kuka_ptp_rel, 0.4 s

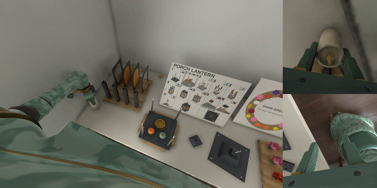R joints 53 78 -123 139 40 -69 22, 123 -313 160, 1 -1 -100, -99 12 -1, 48. L joints 6 43 -10 74 72 -90 -14, 349 487 80, 0 -1 -100, 60 80 -1, 47. Torso joints 489. Base. Head 24 55. Camera 92 29 755, 52 23 -82, 40 -92 0

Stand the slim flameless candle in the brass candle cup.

R: PTP_REL {A1 -0.06, A2 -0.02, A3 -0.03, A4 -0.08, A5 -0.13, A6 0.10, A7 0.01}
L: PTP_REL {A1 -0.81, A2 0.98, A3 0.79, A4 2.56, A5 1.37, A6 -2.06, A7 1.83}
L: GRIP(34.8)
